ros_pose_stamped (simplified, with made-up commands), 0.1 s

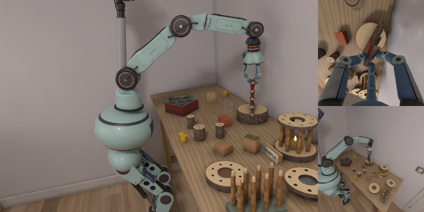R 610 -95 222, 1 0 -100, 92 -39 0, 22, tips 0 -16 147, 18 11 147, -17 11 146. Base. Camera 93 -1233 584, 1 94 -35, 99 -6 -12
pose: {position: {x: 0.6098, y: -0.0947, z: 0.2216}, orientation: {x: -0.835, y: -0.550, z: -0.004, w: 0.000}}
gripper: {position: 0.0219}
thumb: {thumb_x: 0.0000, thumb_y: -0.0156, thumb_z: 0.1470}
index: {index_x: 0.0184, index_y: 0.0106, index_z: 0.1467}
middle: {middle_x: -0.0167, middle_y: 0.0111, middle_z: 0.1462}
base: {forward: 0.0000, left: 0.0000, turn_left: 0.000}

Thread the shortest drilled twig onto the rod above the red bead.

pose: {position: {x: 0.6098, y: -0.0947, z: 0.2218}, orientation: {x: -0.835, y: -0.550, z: -0.004, w: 0.000}}
gripper: {position: 0.0196}
index: {index_x: 0.0174, index_y: 0.0106, index_z: 0.1467}
base: {forward: 0.0000, left: -0.0002, turn_left: 0.000}
